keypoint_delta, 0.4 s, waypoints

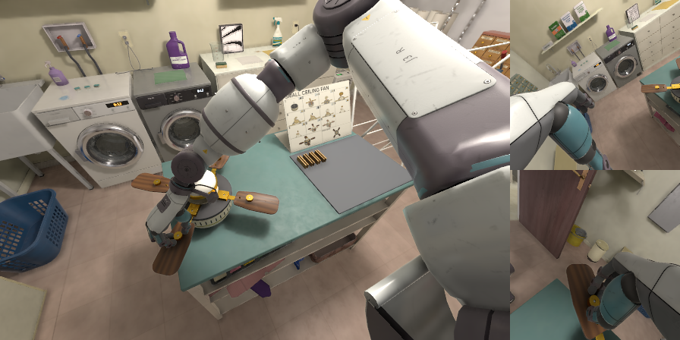R -239 562 267, 0 100 1, -80 1 -60, 22, tips 21 36 153, 34 78 154, 8 77 154. L -591 126 58, 0 100 0, 42 0 -91, 119, tips 21 14 152, 30 -130 154, 6 -130 154. Base. Head -25 46. Camera 683, 0 72 69, 100 0 0

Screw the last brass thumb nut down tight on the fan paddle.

R500500503474501520522500474t501498500i500504500m501506500 L500499501499500499499501499 B500500500 E500500
